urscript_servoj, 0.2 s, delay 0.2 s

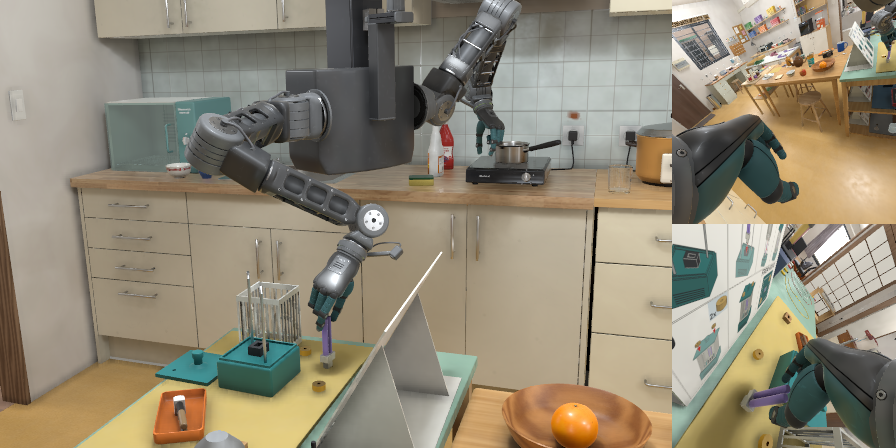R joints 88 66 -121 121 -129 98 -56, 372 -396 115, -29 -12 -95, 39 -92 -1, 24, tips 15 19 124, 15 74 126, 6 44 74, -10 40 66. L joints -17 146 -116 120 50 84 23, -17 546 332, -2 -17 -98, -99 17 0, 23, tips 15 -20 124, 15 -73 125, 7 -43 74, -10 -40 66. Torso joints 388. Base. Camera 1470 -1204 644, -77 59 -23, 61 79 -3
servoj([1.5277, 1.1455, -2.1180, 2.1034, -2.2484, 1.7094, -0.9703]) # right
rq_move(190) # right
set_thumb([0.015, 0.019, 0.124]) # right
set_index([0.015, 0.074, 0.126]) # right
set_middle([0.006, 0.044, 0.074]) # right
set_ring([-0.010, 0.040, 0.066]) # right
servoj([-0.3026, 2.5564, -2.0172, 2.0859, 0.8646, 1.4676, 0.4033]) # left
rq_move(193) # left
set_thumb([0.015, -0.020, 0.124]) # left
set_index([0.015, -0.073, 0.125]) # left
set_middle([0.007, -0.043, 0.074]) # left
set_ring([-0.010, -0.040, 0.066]) # left
set_torso([0.388])
set_base([0.000, 0.000, 0.0000])

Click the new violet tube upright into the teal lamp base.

servoj([1.5264, 1.1429, -2.1174, 2.1007, -2.2481, 1.7084, -0.9693]) # right
rq_move(204) # right
set_thumb([0.015, 0.024, 0.124]) # right
set_index([0.015, 0.068, 0.126]) # right
set_middle([0.007, -0.043, 0.073]) # left
set_base([0.000, 0.000, -0.0002])
